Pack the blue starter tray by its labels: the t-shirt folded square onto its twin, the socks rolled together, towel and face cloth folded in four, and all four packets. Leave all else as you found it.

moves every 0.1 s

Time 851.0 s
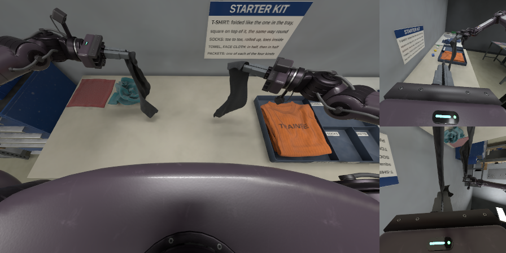C563 R543574349416511553447503415002e625530246 L443571358597520513514500401004e369543264 E500563

R505490504
R502496499500501501500
hold
hold
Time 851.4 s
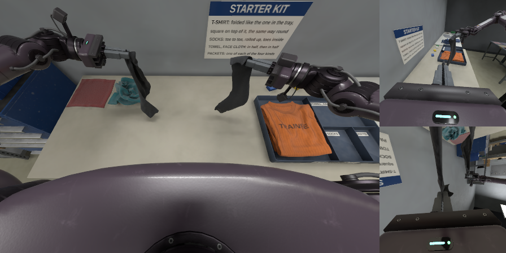C563 R544571350416510554446500416002e625529246 L443571358597520513513500401004e369543264 E500563

L500499499500501500500
hold
hold
R500500498
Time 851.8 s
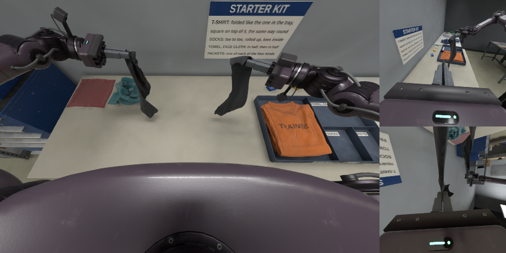C563 R544571350416510554446500416002e625530246 L443571358597520512512500401004e370542265 E500563

hold
hold
hold
hold
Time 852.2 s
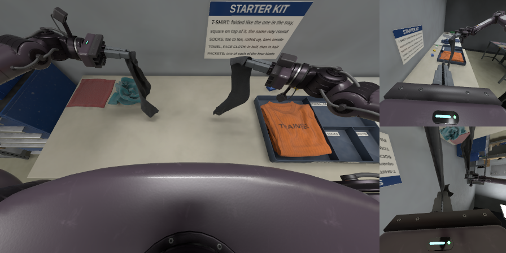C563 R544571350416510554446500416002e625530246 L443571358597520512512500401004e370542265 E500563

hold
B506507500
B516518500
B526530500
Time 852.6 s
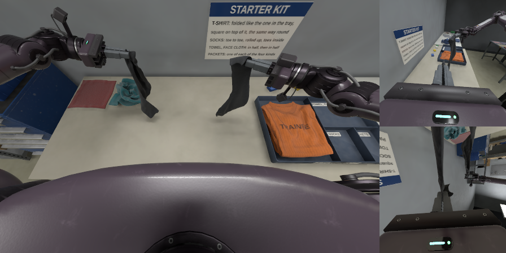C563 R544571350416509554446500416002e622530249 L442571359597520512512500401004e367543268 E500563

R493501504499500499500 L492504504 B532536500
B532536501
B526530501
B516519500
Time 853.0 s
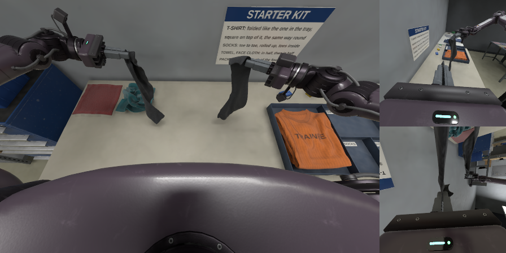C563 R544572350416511554446500416002e625530246 L443572359597519512512499401004e370542265 E500563

R508496490
hold
L507496494501500501500
hold
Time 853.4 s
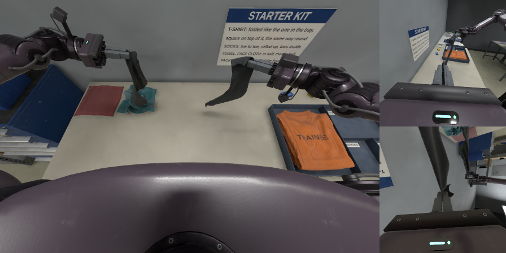C563 R545571349416510554446500416002e624528246 L443570358597520512512501401004e369542265 E500563

hold
hold
hold
hold
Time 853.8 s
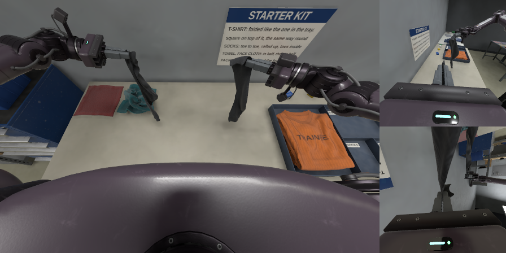C563 R544572350416510554446500416002e626529245 L443572358597520512512500401004e370542264 E500563

R502498495
hold
hold
hold
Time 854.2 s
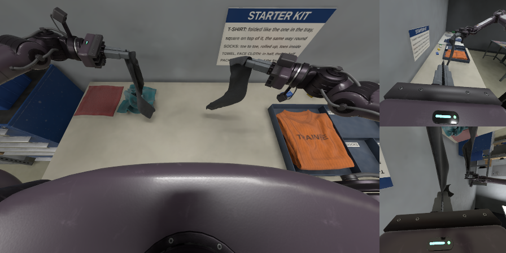C563 R544571350416510554446500416002e625529246 L443571358597520512512500401004e369542265 E500563

hold
hold
L500507497500501500500
L501515497500503500500
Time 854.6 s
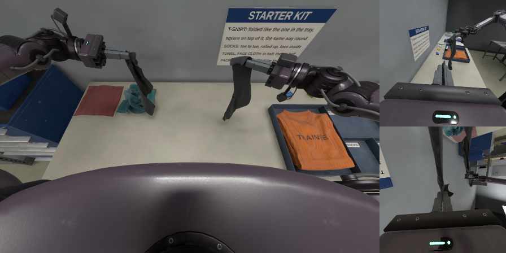C563 R544572350416510554446500416002e625529246 L443572358597520512512500401004e370543265 E500563

R501499498 L502524498500505500500
L503530498500506500500
L506529497502505500500
L510525496503504500500
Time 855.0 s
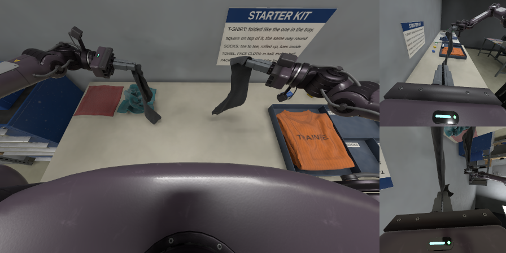C563 R544572350416510554446500416002e625529246 L444584358598520504504501400004e372545270 E500563

L518522496504503500500
L525521496504502500500
L530520495504502501500
L531519495504502501500
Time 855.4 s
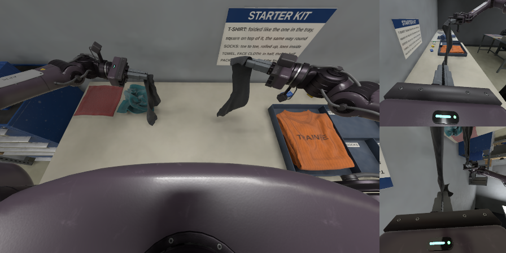C563 R544571350416510554446500416002e625529246 L454594356598520501500507400004e374548276 E500563

L529519495504502500500
L526520494504501500500
L525520492503501501500
L525520491503501501500
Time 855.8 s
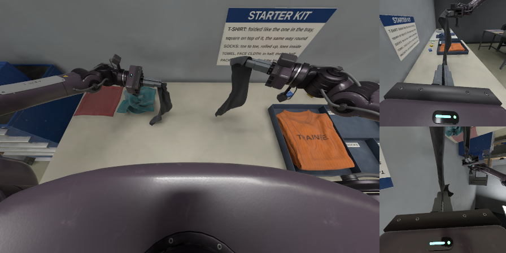C563 R544572350416510554446500416002e625529246 L466603354598521500498512401004e378551281 E500563

L524520490503500500500
L524520489503500500500
L524520488503501501500
L523521487503501501500
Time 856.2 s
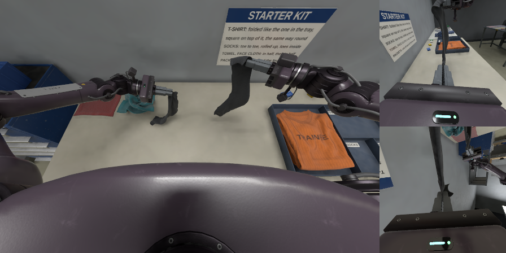C563 R544571350416510554446500416002e625529246 L477613350598521500497516401004e381554285 E500563

L521520486503500501500
L520520485503500501500
L520519485504500501500
L520521483503500501500
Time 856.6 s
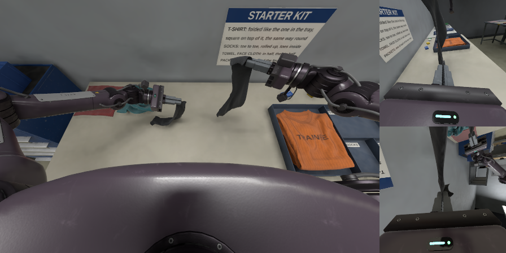C563 R544572350416510554446500416002e625529246 L487622344597523501496521402004e384558288 E500563

L520521481503500501500
L519520480503499501500e509510507
L518519480503499501500e509509507
L517519478503500501500e509511506
